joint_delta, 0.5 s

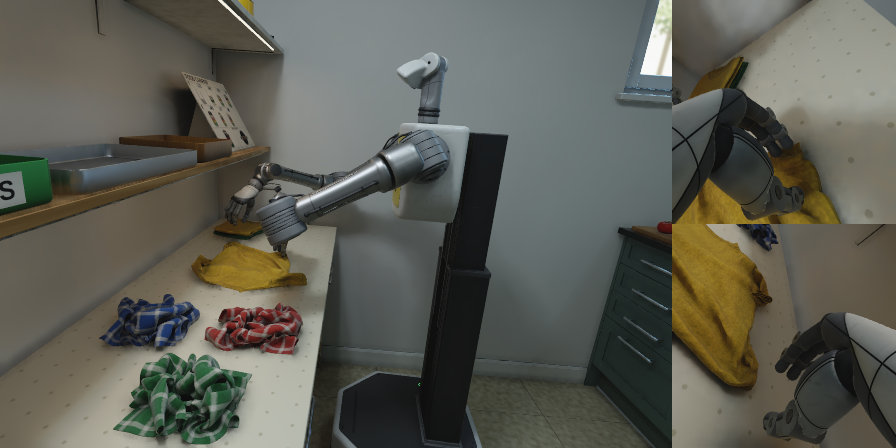R joints 40 43 -31 92 71 -61 -37, 728 -223 903, 24 2 -97, 37 92 11, 46, tips 14 20 134, 25 82 136, 7 82 135, -11 82 131. L joints 58 28 -82 108 41 -48 30, 518 -111 833, 1 -2 -100, -33 94 -2, 43, tips 14 -21 134, 25 -80 135, 6 -81 135, -11 -81 131. Torso joints 751. Base. Camera 216 1201 1313, 8 -96 -26, -99 -10 7

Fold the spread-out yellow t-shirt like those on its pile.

Rt500499500i500500500m500500500r500500501 L487493495483490511493500t500500500i500500500m500500499r500500500 B500500500
